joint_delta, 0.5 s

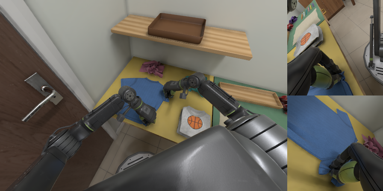R joints -6 51 1 111 64 -62 -21, 402 -331 16, 1 0 -100, 82 57 1, 0, tips 15 39 125, 22 50 126, 5 50 126, -12 47 121, -27 48 109. L joints 46 0 -71 85 77 -83 -62, 288 -138 15, 0 0 -100, 71 70 0, 0, tips 15 -38 124, 21 -50 126, 5 -51 125, -13 -47 122, -28 -49 109. Torso joints 368. Base. Head -23 54. Camera 88 -31 587, 54 -23 -81, -39 -92 0

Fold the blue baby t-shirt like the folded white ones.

R538520500530510457544500t504535482i497480490m500490495r500500500l500500500 L511505510516510486513500t505467483i497521490m500509495r500500500l500500500 B500500500
